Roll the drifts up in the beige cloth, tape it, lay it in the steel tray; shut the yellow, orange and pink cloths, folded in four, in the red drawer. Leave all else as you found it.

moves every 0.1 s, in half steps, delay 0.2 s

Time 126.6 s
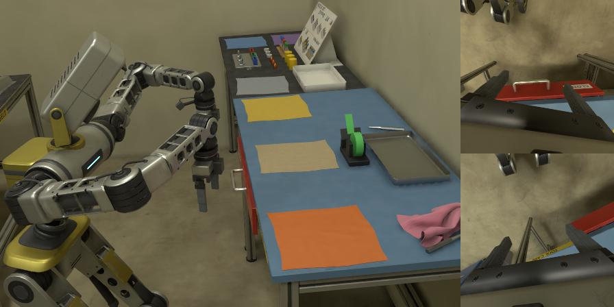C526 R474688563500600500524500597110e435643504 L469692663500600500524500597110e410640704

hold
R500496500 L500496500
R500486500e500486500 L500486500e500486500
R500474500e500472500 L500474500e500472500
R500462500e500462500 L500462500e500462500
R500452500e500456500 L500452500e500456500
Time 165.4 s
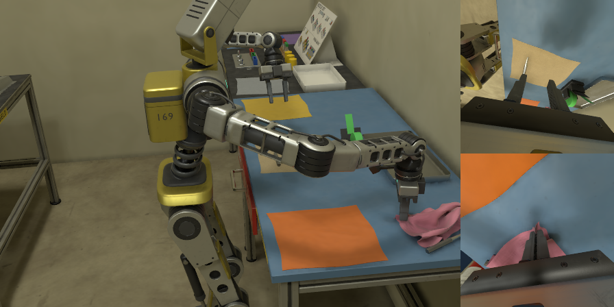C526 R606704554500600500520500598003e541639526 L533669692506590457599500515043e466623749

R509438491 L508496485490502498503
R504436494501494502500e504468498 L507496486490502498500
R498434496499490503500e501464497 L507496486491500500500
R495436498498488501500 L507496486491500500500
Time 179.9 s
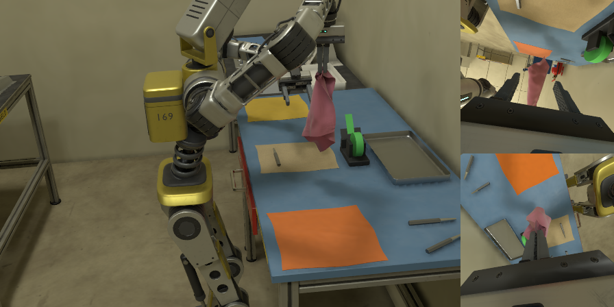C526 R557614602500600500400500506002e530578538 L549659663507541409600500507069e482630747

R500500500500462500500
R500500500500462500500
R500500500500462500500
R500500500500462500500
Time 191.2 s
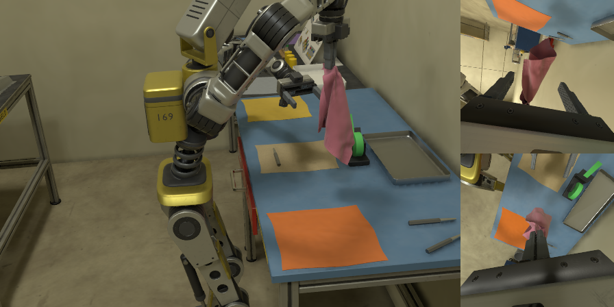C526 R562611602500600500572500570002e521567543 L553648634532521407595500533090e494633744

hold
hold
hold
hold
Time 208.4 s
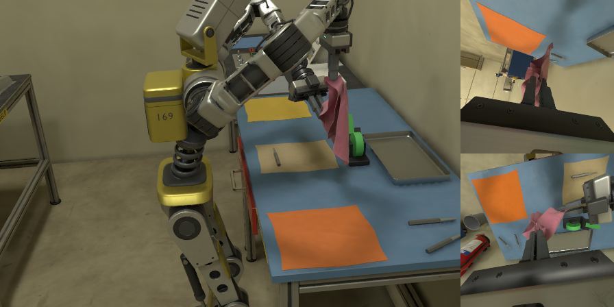C526 R563617593500600500479500598002e527578532 L560651614528557423594499533009e518582712

R502514486500468500500 L501494513519508507500e497502504
R502514486500466500500 L501494513519506507500e501508506
R501514484500466500500 L500494513518506505500e503508505
R501514484500468500500 L500494513518506505500e505506502
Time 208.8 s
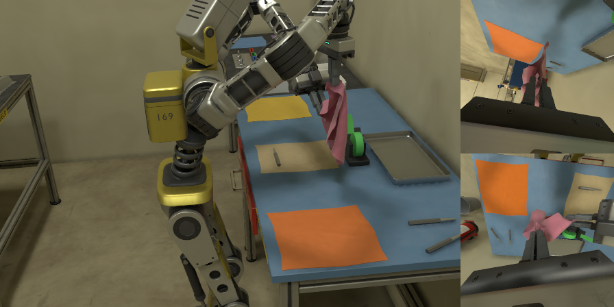C526 R563620590500600500457500590002e528581528 L560650617521569430596499528009e517582713

R501514484500468500500 L501494513518506505500
R502514486500466500500 L501494513518506505500
R502514486500466500500e499510487 L500494513518508505500
R501514484500468500500 L499494512519508507500e506498489
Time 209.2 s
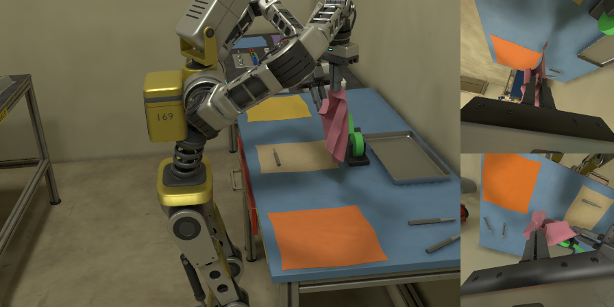C526 R563623586500600500436500577002e528585525 L561649620516578439597499524009e518582712

R502518486500468500500 L501492511520506506500e510500484
R500522487500468500500 L502492508524504504500e509490476
R501524488500468500500 L502492508525506502500e505482469
R502524486500466500500 L502490508525506502500e504480465
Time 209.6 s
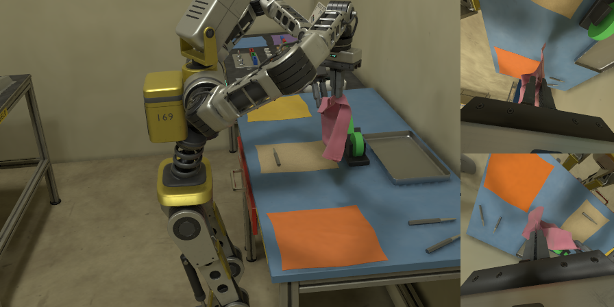C526 R564626584500600500421500561002e528587523 L561647622510585449598500520009e519582710

R503524488500466500500 L502488508524506504500e503480463
R503524488500468500500 L502488508524506504500
R500522487500468500500 L500490509526506503500
R500522487500466500500 L500490509526504503500
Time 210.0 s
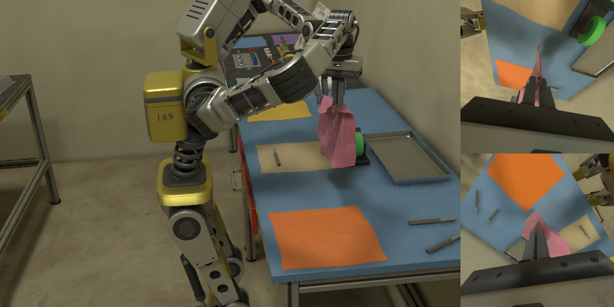C526 R564631581500600500408500540002e528591520 L561645624506593465599499515009e520578703

R503524488500466500500 L502488508526504503500
R503524488500468500500 L502488508523506502500
R503522488500470500500 L502490508521506503500
R499518489500474500500 L502490508521504503500
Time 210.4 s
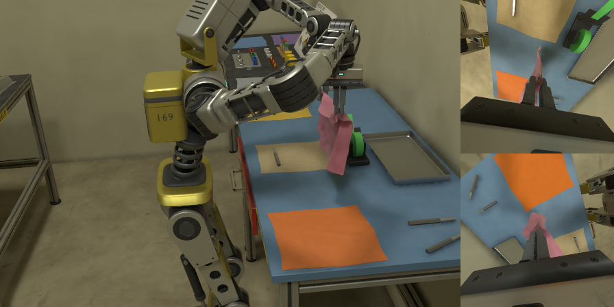C526 R565636578500600500401500516002e528595517 L561643626503599483599499512009e521575694

R501514493500480500500e497504493 L501492506517504503500
R501510493499484498500 L500494504512504501500
R500506496
hold
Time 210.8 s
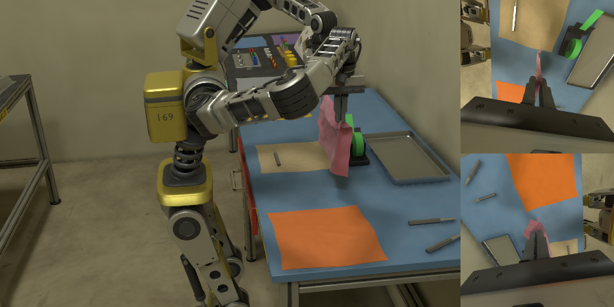C526 R565640576500600500400500495002e528597515 L561641627500600498600500507009e522573687

hold
hold
hold
hold
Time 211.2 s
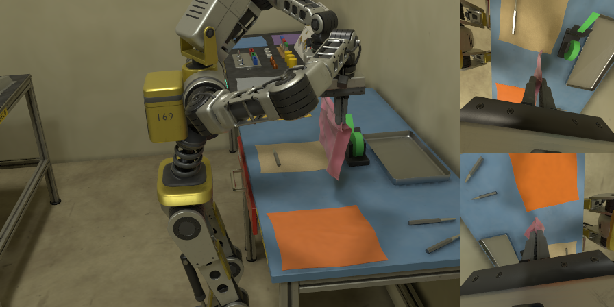C526 R565641575500600500400500493002e528598514 L561640628500600500600500507009e522573687

hold
hold
hold
hold
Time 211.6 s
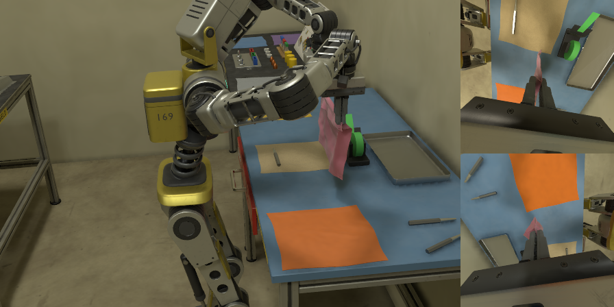C526 R565641575500600500400500493002e528598515 L561640628500600500600500507009e522573687

hold
hold
hold
hold
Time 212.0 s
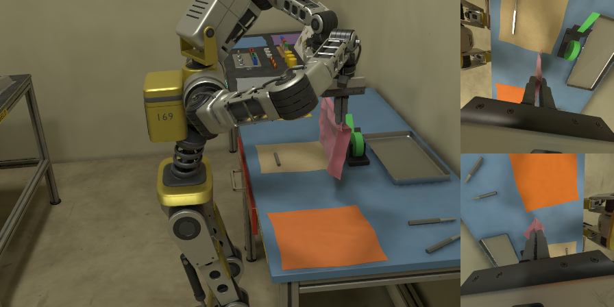C526 R565641575500600500400500493002e528598515 L561640628500600500600500507009e522573687

hold
R503500501 L503502501
R511504499 L512508501
R522508499 L521514501e508506489
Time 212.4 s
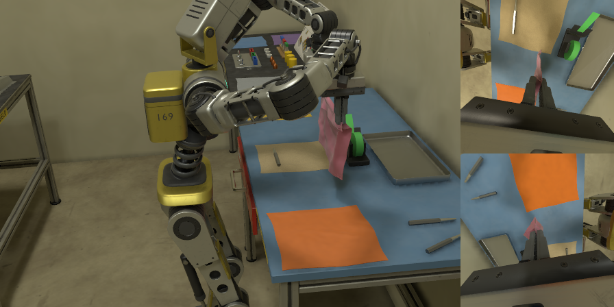C526 R565641575500600500400500493002e528598515 L561640628500600500600500507009e522573687

R532512498 L531522501
R539512497500500500500 L538526500
R543514498 L542528500
R543514498 L542528500
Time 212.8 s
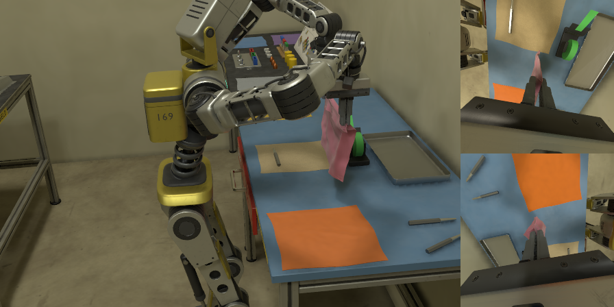C526 R570643575500600500400500493002e530599517 L566644628500600500600500507009e525576684

R540514497 L542528500
R540514497 L542528500e519524480
R539516499 L539528499
R538522500e515504517 L537530498e524532489
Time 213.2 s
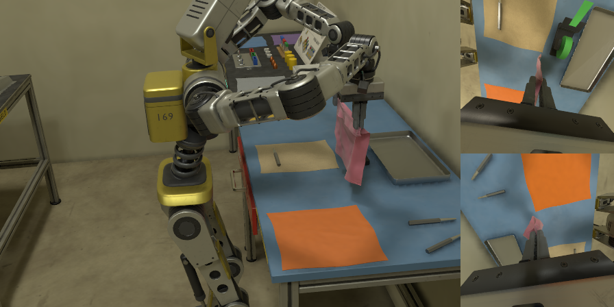C526 R579646575500600500400500493002e534601520 L576650628499600500600501507009e530582681

R533528500e514504516 L534536502e527542496
R531534501 L529540502
R529536502 L529540500
R527536501 L527540501
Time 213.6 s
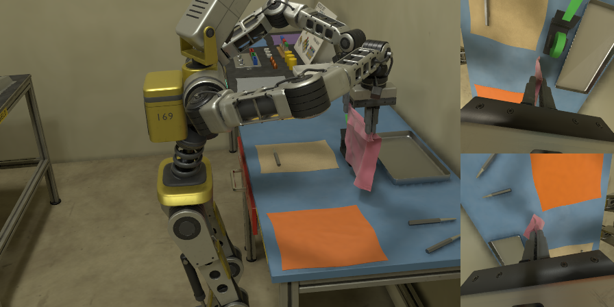C526 R587651575500600500400500493002e537602524 L583657628499600500600501507009e535590679

R511538499 L512542501
R493540499 L493542499
R481540498 L481540498
R475540498 L475540498e501502506
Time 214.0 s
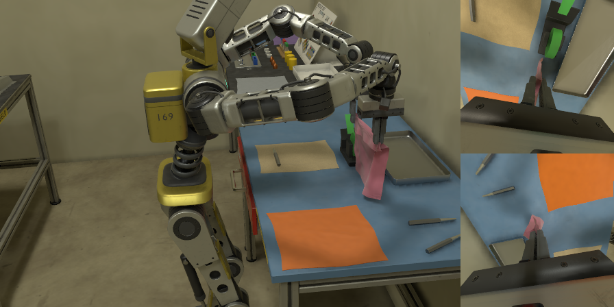C526 R591659575500600500400500493002e539606524 L587666628500600500600500507009e538595678

R468538497 L471536500e498496505
R463534497 L466532498
R463534497 L464530499
R463534497e486506480 L464532499
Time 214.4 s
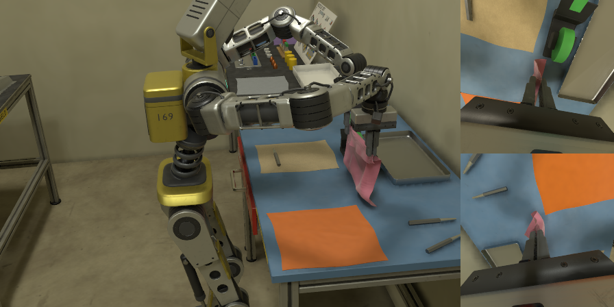C526 R586667575500600500400500493002e537609521 L582674627500600500600500507009e538595679

R463534497 L466532498
R463532497 L465532496
R463534497 L463532497
R465534496 L464532499
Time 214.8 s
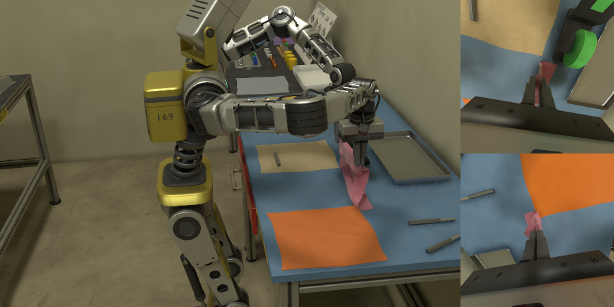C526 R577675574500600500400500493002e534611516 L574681627500600500600500507009e538595681

R465534496 L466530498
R463534497 L466530498
R462530498500502500500 L466526498500502500500e504512505
R459530497 L466522498
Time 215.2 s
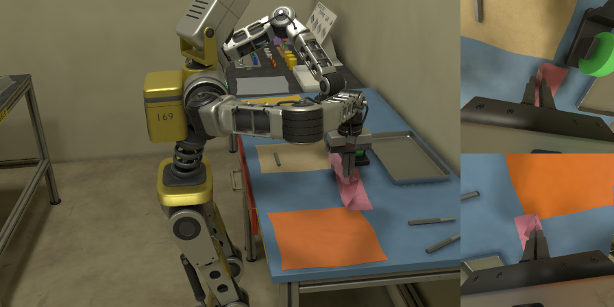C526 R569682574500600500400500493002e532615513 L566688626500600500600500507009e538596681

R459530497500504500500 L468520497500502500500
R461530496 L468522497500504500500
R461528496e492506493 L466522498
R459528497501502502500e492502493 L467522500500504500500
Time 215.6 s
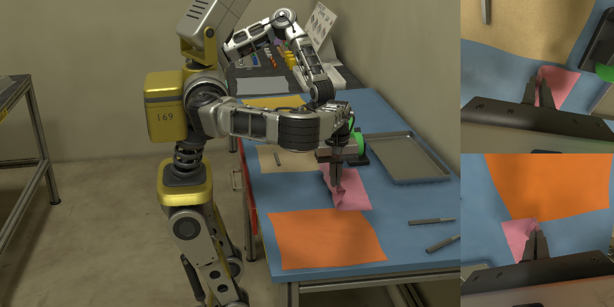C526 R561689573501600500400501495002e529617510 L559693626500600500600500505009e539597681

R459528497500504500500e492506493 L469520499
R461530496500504500500e489516490 L468522497501504502500
R459528497500504500500e488518488 L466520498
R456522496500504500500e488514488 L464514499500504500500
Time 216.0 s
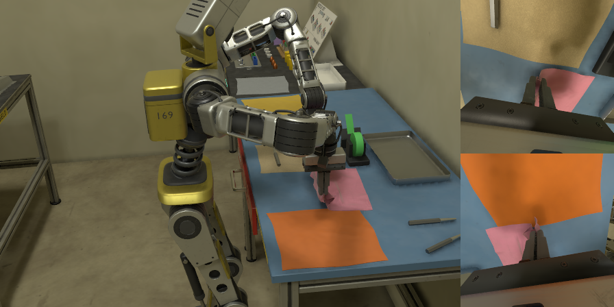C526 R552695573500600500400500497002e527619508 L552697625500600500600500503009e539597679

R454518497500504500500 L464510499500504500500
R454520497498504501500 L463514497500506500500
R458518495498506501500 L466512498
R463514495 L471508498500504500500
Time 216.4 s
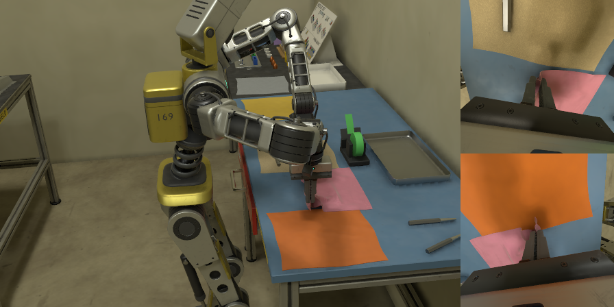C526 R542700572500600500400500500002e525622506 L544701625500600500600500500009e539597677

R470512497500504500500 L477506498
R479508499 L482506500500502500500
R489504501
hold
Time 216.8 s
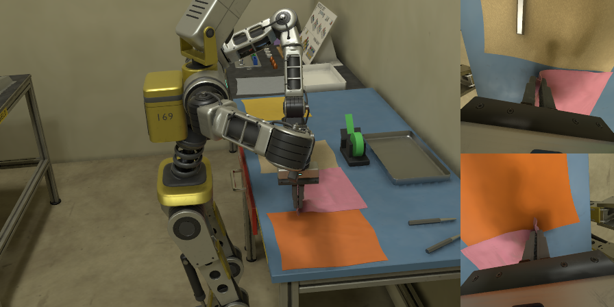C526 R535703571501600500400501503002e524624504 L539703624500600500600500497009e539596675

hold
R501500497
hold
L498500501
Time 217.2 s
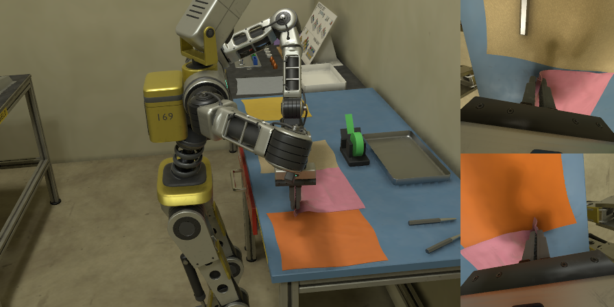C526 R534703571500600500400500503002e524624504 L538703624500600500600500497009e539596675

R498506496 L496504497
R495510494 L495510494
R491512491 L494512492
R492512493 L493512494e500504482
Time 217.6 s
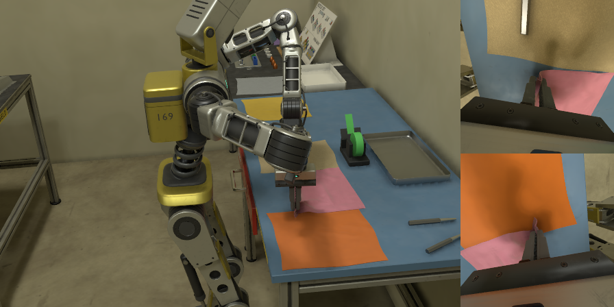C526 R534704571500600500400500503002e523624504 L537704623500600500600500497009e539597674

hold
R499504498
L500500500
hold
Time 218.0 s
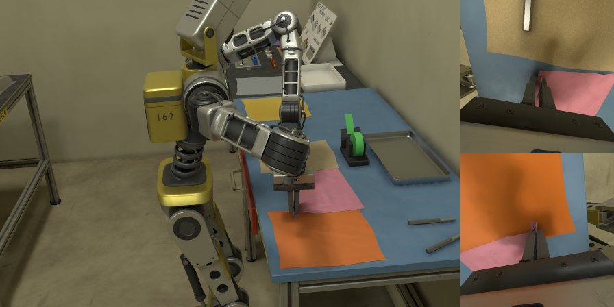C526 R533706570500600500400500503002e522625503 L537705623500600500600500497009e539597671

R499502498500500500510 L499500498500500500505
R497502499500500500506 L496500500
R496500500501500502507 L491500500500502500518
R492500502 L487500500
R491500500500500500510 L484500499500500500519
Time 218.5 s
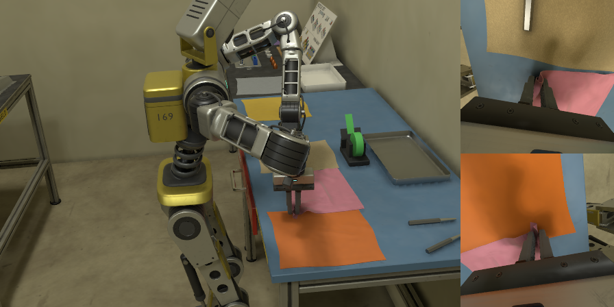C526 R533706569500600500400500503007e522625503 L536705623500600500600500497014e539597671

R488500499 L481500498
R490500498500500500511 L481500498500500500518
R491500500 L481498498
R491500500500500500505 L484498499500500500509
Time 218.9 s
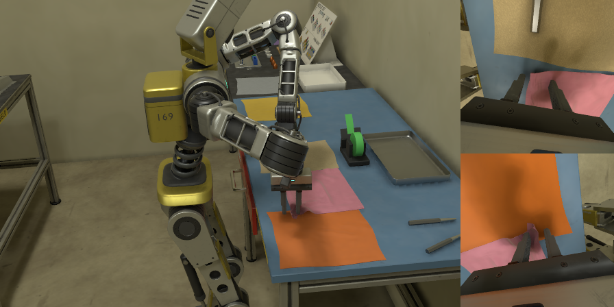C526 R531706569500600500400500503039e521626502 L532706622500600500600500497063e539597670

R491500500 L487500500
R493500499 L488502499
hold
hold
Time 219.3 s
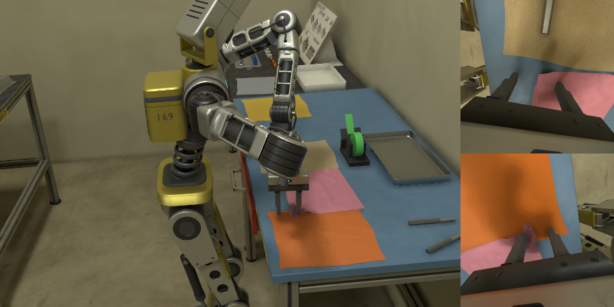C526 R529706569500600500400500503044e520626502 L529705622500600500600500497076e538596669

hold
R500482500500500500504 L493480503500500500508
R501462497500500500507 L488460508500500500514e486466518
R508446494502504499500 L489446518498498501500e481456535
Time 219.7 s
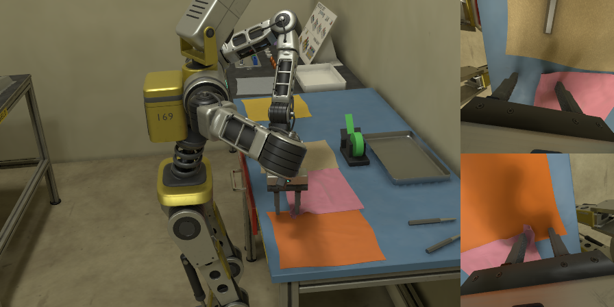C526 R528705569500600500400500503044e520625502 L528705622500600500600500496076e538595669

R519440489504508498500 L497442530496496500500e479456558
R530442484506510499500 L509442542492496502500e474460581
R537446480506512499505 L517446550492496502500e472470595
R542446481506514499500 L520446552491494500500e465478600
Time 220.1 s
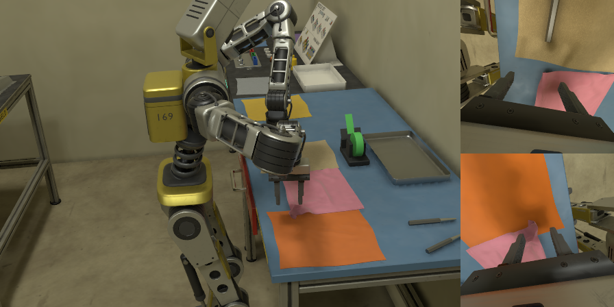C526 R531694567501600502400501507051e513621498 L527693627500600498600500498090e533586680

R543446480506514499500 L520446552491494500500e459484601
R543446480508514498500 L520448552491494500500e452490600
R543448480508512498504 L520448552491494500500e447496595
R542452481506512499500 L520452548492494502500e449508590
